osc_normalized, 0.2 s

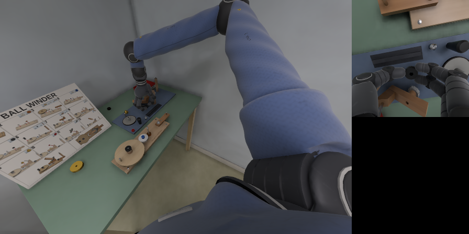R 783 -145 49, 0 1 -100, -32 95 1, 19, tips 0 -22 158, 15 19 160, -15 20 160. Base. Camera 130 -42 577, 63 -32 -70, -45 -89 0

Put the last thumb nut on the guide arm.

[-0.068, -0.013, 0.071, 0.003, -0.004, 0.355, 0.95, 0.000, 0.000, 0.000, 0.000, 0.000, 0.000, 0.000, 0.000, 0.000, 0.000, 0.000, 0.000]
